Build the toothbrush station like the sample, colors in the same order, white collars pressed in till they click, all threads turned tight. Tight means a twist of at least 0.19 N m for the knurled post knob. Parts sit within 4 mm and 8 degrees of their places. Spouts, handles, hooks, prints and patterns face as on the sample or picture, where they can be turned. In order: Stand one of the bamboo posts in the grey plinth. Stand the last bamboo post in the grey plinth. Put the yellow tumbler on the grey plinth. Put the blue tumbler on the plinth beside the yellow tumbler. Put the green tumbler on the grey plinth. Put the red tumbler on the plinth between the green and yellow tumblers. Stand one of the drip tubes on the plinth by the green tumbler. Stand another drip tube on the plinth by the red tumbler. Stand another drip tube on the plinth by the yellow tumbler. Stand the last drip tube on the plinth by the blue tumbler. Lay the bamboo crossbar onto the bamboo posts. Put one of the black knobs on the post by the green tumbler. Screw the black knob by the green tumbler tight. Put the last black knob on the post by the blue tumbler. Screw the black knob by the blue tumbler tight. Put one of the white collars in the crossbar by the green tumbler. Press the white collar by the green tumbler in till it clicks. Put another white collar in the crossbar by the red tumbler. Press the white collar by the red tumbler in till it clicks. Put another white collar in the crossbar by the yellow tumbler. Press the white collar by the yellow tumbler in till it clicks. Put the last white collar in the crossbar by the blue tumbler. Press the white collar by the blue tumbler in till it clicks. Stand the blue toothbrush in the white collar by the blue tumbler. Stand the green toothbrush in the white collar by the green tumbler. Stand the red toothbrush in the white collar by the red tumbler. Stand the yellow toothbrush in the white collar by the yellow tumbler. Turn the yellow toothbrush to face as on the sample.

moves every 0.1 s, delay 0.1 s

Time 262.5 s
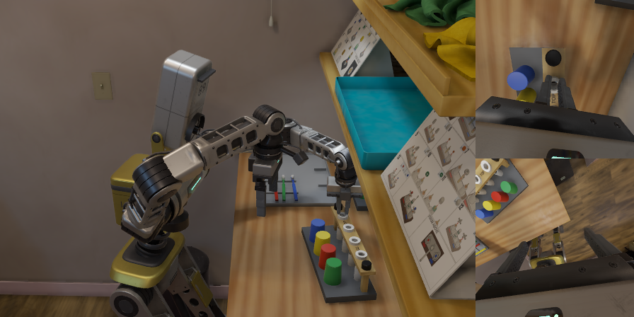C527 R517681538501600500471500404110e458644503 L584747628504599517599498487014e541697678

hold
hold
L500511500
L499500500
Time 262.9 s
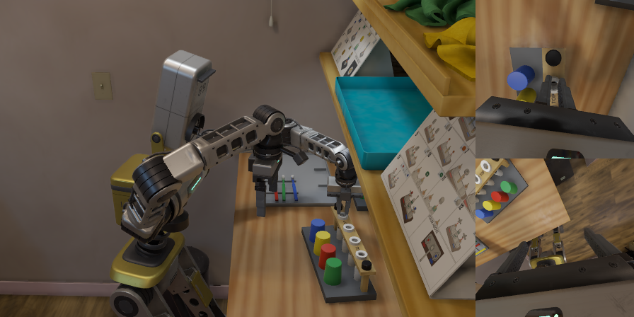C527 R518681538501600500471500404110e458645503 L584747628503598517599499487014e541697677

L499493502499500501500
L498488505498500500500
L495487513496499500500
L492491522493499500512
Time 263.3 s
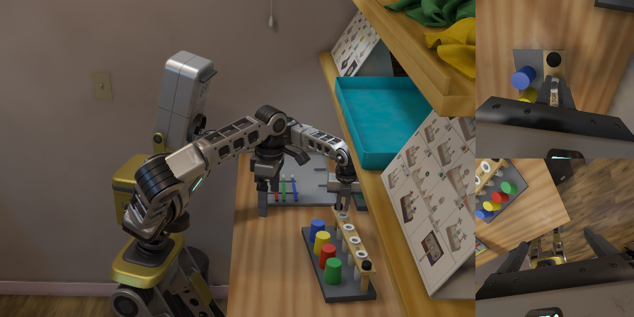C527 R518681538500600500471500404110e458645503 L584743631502599515599500487014e540696681

L488496534489499501500
L484501543486498501500
L480505548484498502500
L479507549483498502500
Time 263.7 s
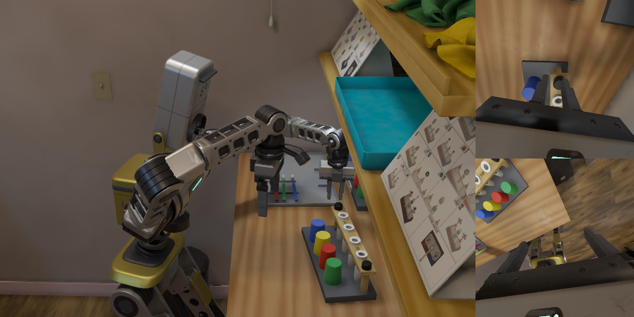C527 R518681538500600500471500404110e458645503 L578743648500600495599500490026e528699702

L478509549483498501500
L478510549484498501500
L478509549484498501500
L479509549483498501500
